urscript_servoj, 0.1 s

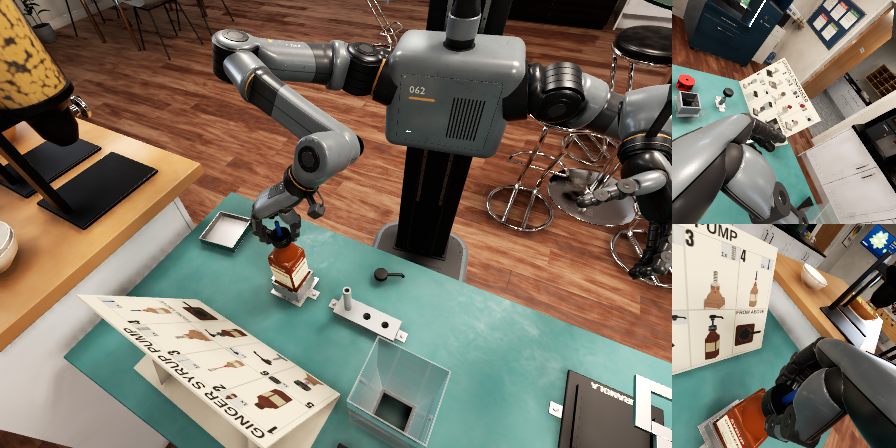R joints 93 79 -87 128 78 -107 140, 512 -262 968, 0 0 -100, 27 -96 0, 34, tips 17 21 124, 26 71 125, 6 72 124, -14 43 56. L joints -12 69 45 137 -115 69 -54, 480 275 1128, 75 -61 -26, -53 -78 32, 96, tips 17 13 122, 29 -106 124, 6 -107 125, -18 -107 121. Torso joints 560. Base. Camera 886 31 1523, -60 -26 -76, -33 94 -6
servoj([1.6186, 1.3765, -1.5100, 2.2423, 1.3630, -1.8641, 2.4434]) # right
rq_move(165) # right
set_thumb([0.017, 0.021, 0.124]) # right
set_index([0.026, 0.071, 0.125]) # right
set_middle([0.006, 0.072, 0.124]) # right
set_ring([-0.014, 0.043, 0.056]) # right
servoj([-0.2114, 1.1991, 0.7807, 2.3979, -2.0106, 1.2003, -0.9404]) # left
rq_move(0) # left
set_thumb([0.017, 0.013, 0.122]) # left
set_index([0.029, -0.106, 0.124]) # left
set_middle([0.006, -0.107, 0.125]) # left
set_ring([-0.018, -0.107, 0.121]) # left
set_torso([0.560])
set_base([0.000, 0.000, 0.0000])

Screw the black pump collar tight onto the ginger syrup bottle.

servoj([1.7128, 1.2944, -1.5970, 2.1432, 1.5131, -1.9246, 2.6453]) # right
rq_move(204) # right
set_thumb([0.019, 0.034, 0.121]) # right
set_index([0.025, 0.065, 0.123]) # right
set_middle([0.006, 0.066, 0.123]) # right
set_ring([-0.013, 0.043, 0.056]) # right
servoj([-0.2134, 1.1966, 0.7800, 2.3986, -2.0112, 1.1977, -0.9426]) # left
set_base([0.000, 0.000, 0.0003])
